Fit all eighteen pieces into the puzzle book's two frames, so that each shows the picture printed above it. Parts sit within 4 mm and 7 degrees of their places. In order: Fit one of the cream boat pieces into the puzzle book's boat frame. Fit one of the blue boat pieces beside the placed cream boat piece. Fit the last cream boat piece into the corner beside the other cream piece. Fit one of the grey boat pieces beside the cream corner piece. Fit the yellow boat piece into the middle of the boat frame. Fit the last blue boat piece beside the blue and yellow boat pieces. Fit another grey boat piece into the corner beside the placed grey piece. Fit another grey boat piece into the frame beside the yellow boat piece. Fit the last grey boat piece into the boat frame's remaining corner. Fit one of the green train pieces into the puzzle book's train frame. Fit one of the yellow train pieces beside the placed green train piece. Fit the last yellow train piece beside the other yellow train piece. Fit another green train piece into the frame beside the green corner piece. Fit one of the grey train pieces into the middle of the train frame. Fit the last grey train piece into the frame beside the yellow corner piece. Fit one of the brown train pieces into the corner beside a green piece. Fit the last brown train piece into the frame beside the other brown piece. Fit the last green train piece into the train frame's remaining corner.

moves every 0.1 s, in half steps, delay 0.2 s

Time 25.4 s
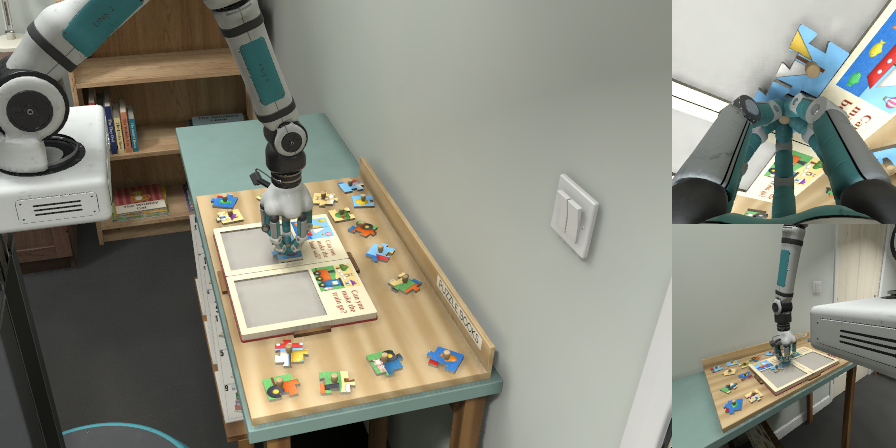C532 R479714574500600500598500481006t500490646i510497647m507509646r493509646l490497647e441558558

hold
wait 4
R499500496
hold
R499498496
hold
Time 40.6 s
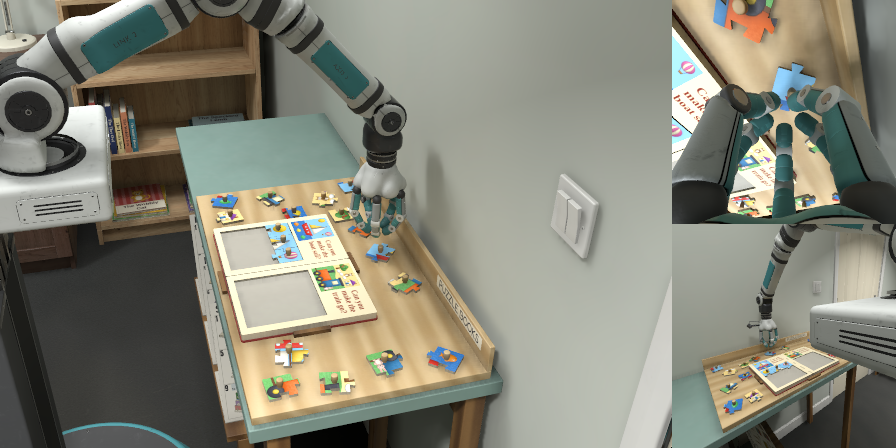C532 R527706581499600500545500411022t500481647i518494646m511516646r489515647l482494646e454577557

hold
hold
R500512498
R500528498
R498538498
R498540498
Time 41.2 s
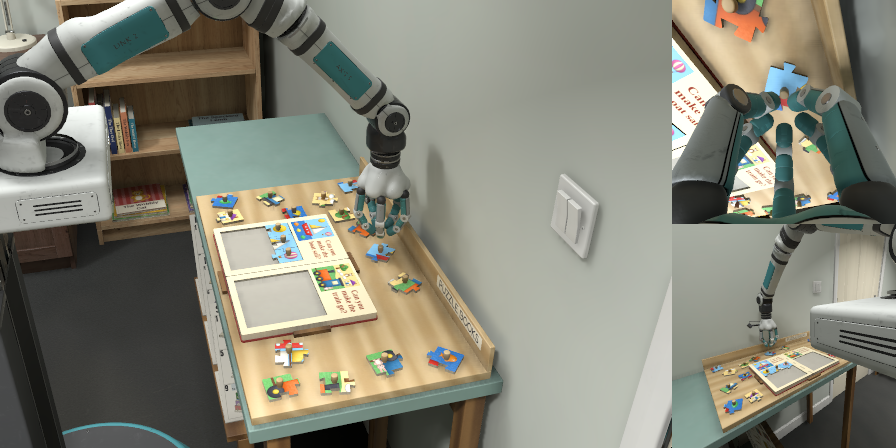C532 R527708581500600500545500411022t500481647i518494646m511516646r489515647l482494646e455579557

R498532498
R498522498t500502500i499500500m499499500r501498500l501500500
R500512498t500505500i496501500m498497500r503496500l504501500
R500506498t500505500r503495500
Rt500505500i496501500m497497500r503495500l504502500
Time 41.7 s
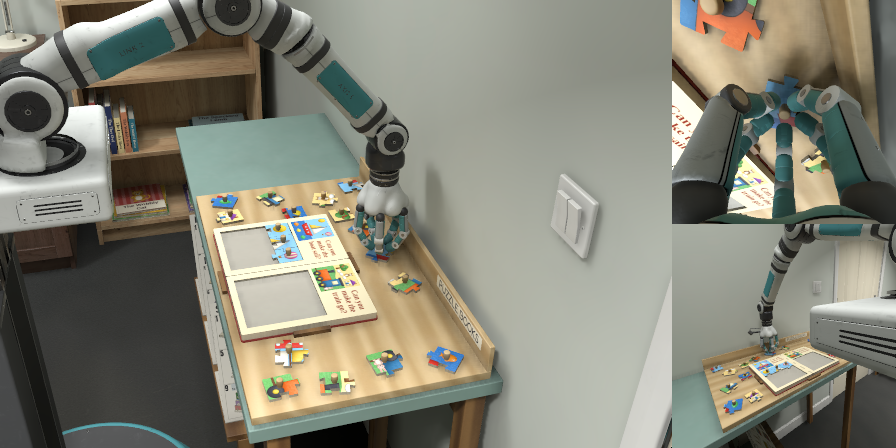C532 R527717581500600500545500411020t500482647i518494646m511515646r490515647l482494646e457584558

Rt500505500i496501500m497496500r503495500l504502500
Rt500505499i496502500r504495499l504502500
Rt500500499i495502500m497496500r501499499l505501500
Rt500500499i497501500m500499500l505501500
R498496498t500502499i498500499m499499499r502497498l502501499
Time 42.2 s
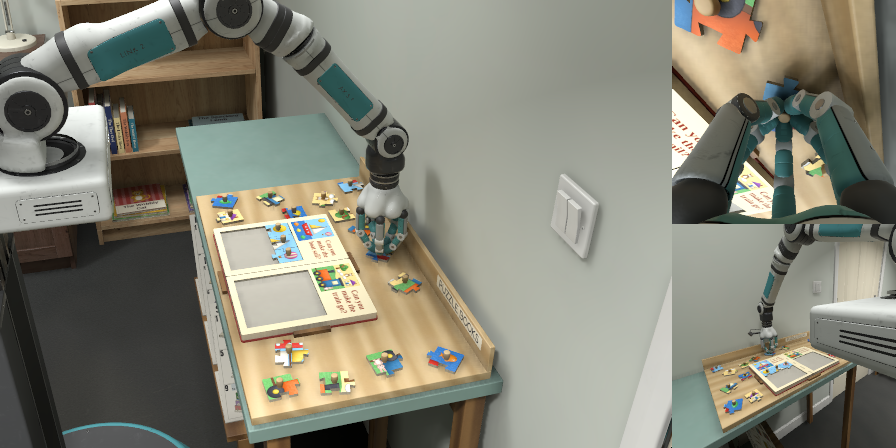C532 R527718581500600500545500411009t500488647i513496647m508511647r493510648l488496647e457585558

R498478498t500509496i489503493m494491494r508489493l510503493
R498458498t500515491i480506486m488483487r513481486l519506486
R497448496t500519488i474508481m484479482r516477481l525508481
R491448497500502500500m485480482l523508482
R474466502502508500500i476509482m486480483
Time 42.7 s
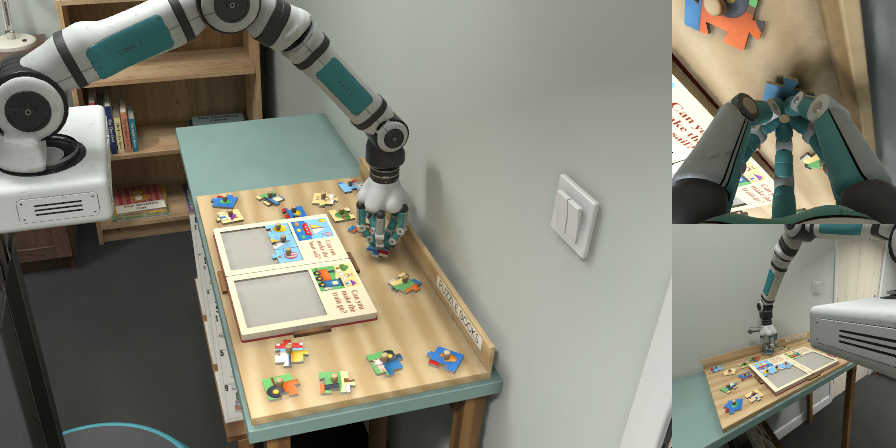C532 R527712581500600500545500411006t500489646i511496646m507509646r494509647l490497646e455579558

R453488508500516500500t500517489l523507483
R427498512500526500500
R405498515500534502500
R393498517500538502500
R389498518500540500500
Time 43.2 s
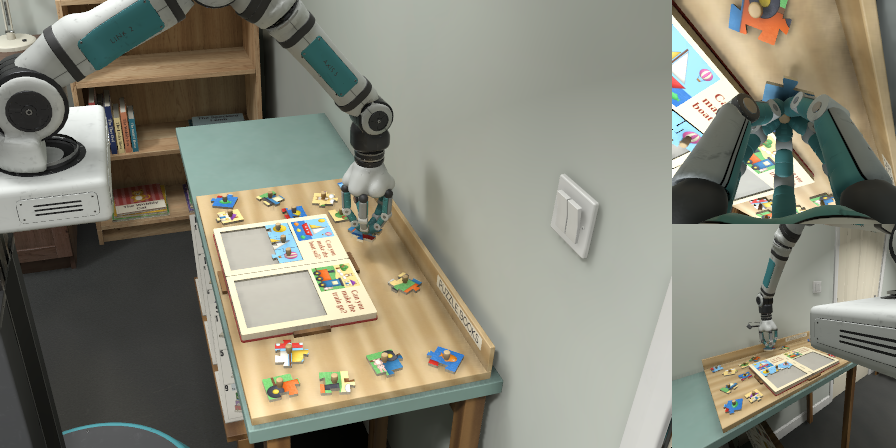C532 R515707584500600500531500405005t500489646i511496646m507509646r494508647l490497646e448568559

R387498518500540500500
R386498519500540502500
R387498518500540502500
R389498516500540500500
R399500514500538500500
